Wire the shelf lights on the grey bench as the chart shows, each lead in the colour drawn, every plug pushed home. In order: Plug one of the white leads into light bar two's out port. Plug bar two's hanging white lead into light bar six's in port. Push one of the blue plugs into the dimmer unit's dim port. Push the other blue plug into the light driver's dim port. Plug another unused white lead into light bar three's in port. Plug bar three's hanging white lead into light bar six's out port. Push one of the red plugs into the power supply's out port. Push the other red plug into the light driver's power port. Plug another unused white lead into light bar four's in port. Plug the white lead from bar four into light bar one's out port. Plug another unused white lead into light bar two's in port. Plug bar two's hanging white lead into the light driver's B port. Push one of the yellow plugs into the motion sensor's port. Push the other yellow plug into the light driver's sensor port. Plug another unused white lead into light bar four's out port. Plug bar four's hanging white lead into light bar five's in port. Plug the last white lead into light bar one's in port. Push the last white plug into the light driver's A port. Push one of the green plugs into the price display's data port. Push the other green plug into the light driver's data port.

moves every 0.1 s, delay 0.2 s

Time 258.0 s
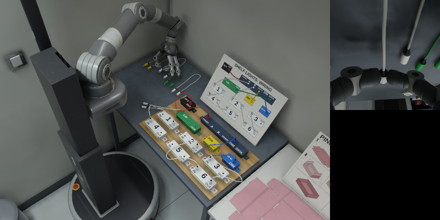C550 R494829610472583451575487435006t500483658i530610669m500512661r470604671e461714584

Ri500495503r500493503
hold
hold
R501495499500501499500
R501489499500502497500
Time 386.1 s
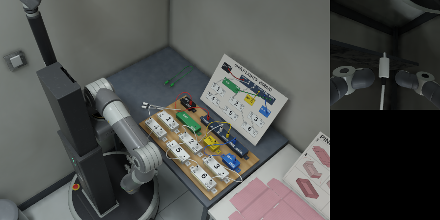C550 R471908485525564573405501531027t500474658i530625657m500524660r470625657e480770415

Rt500504500i500501500m500495500r500500501
Rm500496501r500501499
Rt500503501i500501499m500497502
Rt500503500m500496500
Rt500504500m500495500
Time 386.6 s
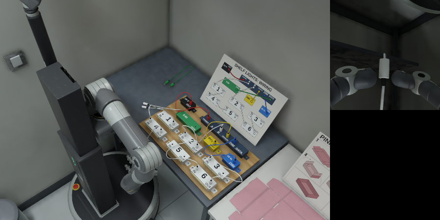C550 R471909485525564573405501531017t500478658i530624658m500518660r470624657e480771415

Rt500504500m500495500
Rt500504500m500495500
Rt500502499i500501499m500496498
Rt500507495i500498501m500487492r500495504
Rt500512492i500495504m500479486r500493506
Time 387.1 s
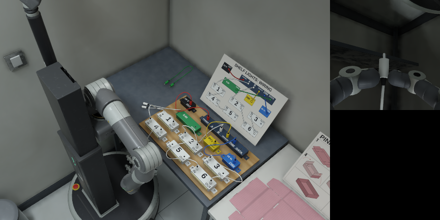C550 R471909485525564573405501531009t500481659i530623659m500514661r470624657e480771415

Rt500514491i500492506m500477485r500492506
Rt500515492i500494505m500476485r500492506
Ri500496503r500492506
Ri500498501r500492505
Rt500515491m500476484r500492505
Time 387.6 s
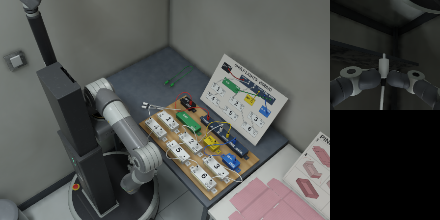C550 R471909485525564573405501531006t500482658i530611668m500512660r470614665e480771415

Ri500498501r500492505
R499500500500501499500i500495503r500492504
R493496496502503498500i500494503r500492504
R487491489504505497500i500495503r500493504
R483484481507507496500i500495502e480499487
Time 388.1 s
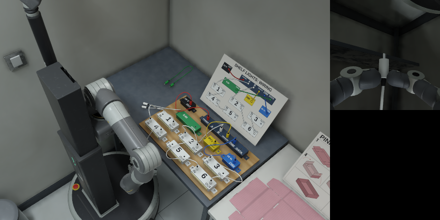C550 R470908484527563573406502533006t500483658i530605672m500512660r470601672e477771414

R484477476509508498500i500495502r500495503e492498495
R496470473508506505500e515483508
R510464471507504511500i500495502e529468517
R518461471506502514500e530461521
R519460471506501516500e526459522
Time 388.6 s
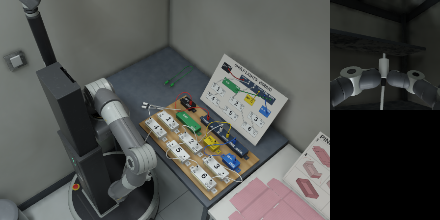C550 R466893471533555576411492544006t500483658i530598675m500512660r470595676e478763414

R520459471506501516500e520459521
R520460471505501516500e515463520
R520460471505501516500e515468522
R520459471505501516500
R520460472504501517500
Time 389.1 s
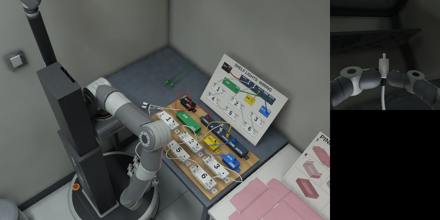C550 R476871454518556581420461545006t500483658i530595676m500512660r470595676e490741426

R521460471504501517500
R521460471504501516500
R520460471504501516500
R520460471504501517500
R520460471503501517500
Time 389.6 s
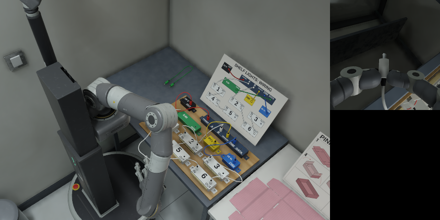C550 R486849438502554584438435544006t500483658i530595676m500512660r470595676e494730436

R520460473503501516500
R519460475502500515500
R515464489501497506500e493484501
R509471505500494495500
R503479517499493487500
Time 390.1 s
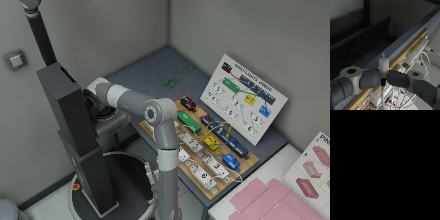C550 R495827425489551585456420542006t500483658i530595676m500512660r470595676e493724437

R499487522499492484500
R498490523499492484500
R497491522498492484500
R497491523498491484500
R497490523498491485500
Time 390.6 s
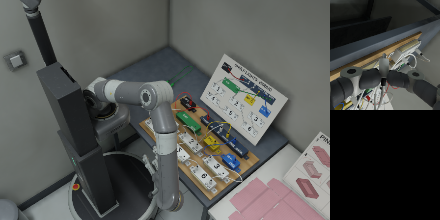C550 R495819436492557582430438536006t500483658i530595676m500512660r470595676e489708446

R497490523498492485500
R497491523497492485500
R497491523497491485500
R497491523497490485500
R497491522497490485500
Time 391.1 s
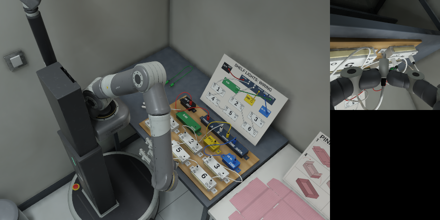C550 R494814449496563578410464524006t500483658i530595676m500512660r470595676e482694456

R497490523497491485500
R499491524497490486500e479480514
R501492525498489486500
R504492526499489487500
R508493528500488488500
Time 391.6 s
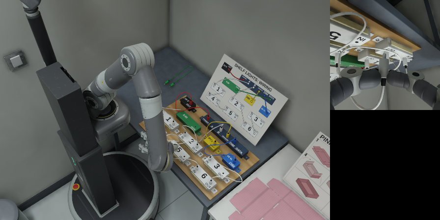C550 R493810462500568574400493507006t500483658i530595676m500512660r470595676e471682465

R514496531502486489500
R520500530504486491500
R523512515505492499500
R521525497504498507500
R516526487502502509500
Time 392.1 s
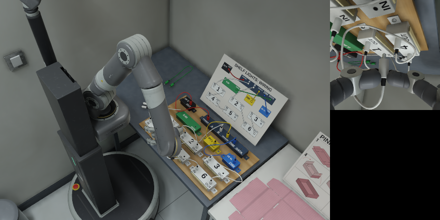C550 R502810476494565576402509484006t500483658i530595676m500512660r470595676e474683469

R509519487500503507500
R503510492
R501503497500502501500
hold
hold
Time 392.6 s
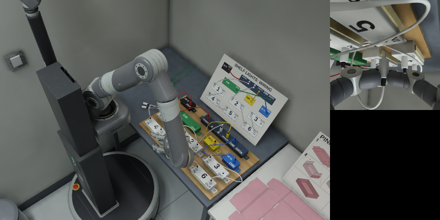C550 R506819471489562577401499487006t500483658i530595676m500512660r470595676e485693464

R500504500499500500500
R500508500498499500500
R500508500
R500507500
R499506500
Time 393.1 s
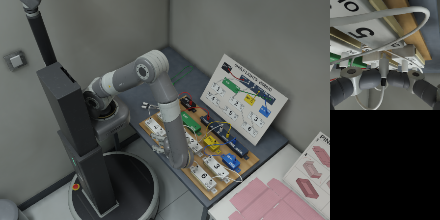C550 R506821471489564576401499486006t500483658i530595676m500512660r470595676e486694464

R500505500
R500504500
R500503500
hold
hold
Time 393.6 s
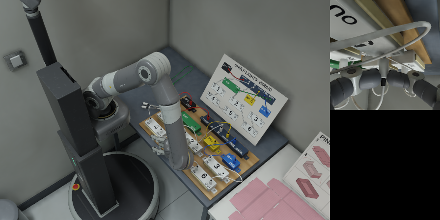C550 R506824471489564576401499486006t500483658i530595676m500512660r470595676e488695463

R500503500
R500505500
R500506500
R500506500
R500506501
R500507501
